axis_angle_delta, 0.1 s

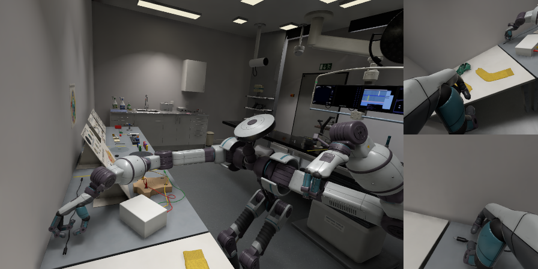R 1091 -92 42, 13 41 -91, 96 -28 1, 10, tips 24 37 133, 26 79 136, 8 54 93. L 428 495 335, 0 0 -100, -100 -1 0, 9, tips 24 -37 133, 26 -79 135, 8 -54 93. Base. Camera 1129 752 663, -60 -77 -22, -80 60 9

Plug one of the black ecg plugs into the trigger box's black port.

right position: 1.2 1.5 -1.9; rotation: 0.89 0.17 -0.42 0.6
left position: 0.1 0.1 -0.1; rotation: -0.77 0.64 -0.06 0.1
base: 0.0 0.0 0.0
